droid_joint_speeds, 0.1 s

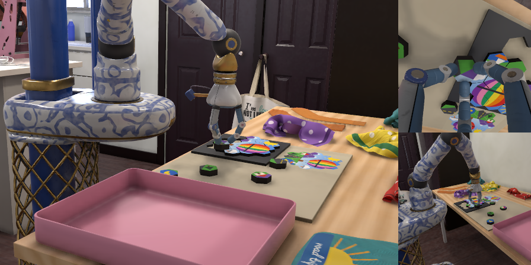R joints -107 -47 -116 124 -60 50 -38, 410 -141 67, 1 0 -100, 40 92 0, 27, tips 0 -20 145, 20 11 145, -18 10 145. Torso joints 535. Base. Camera 565 -1330 382, -18 95 -24, 98 19 3

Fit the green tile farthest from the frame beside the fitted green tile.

[-0.72, 0.23, -0.20, 0.10, 0.24, -0.24, 1.91, 0.92, 0.000, 0.010, -0.010, -0.010, -0.009, -0.010, 0.010, -0.010, -0.010, 0.000, 0.000, 0.000, 0.00]
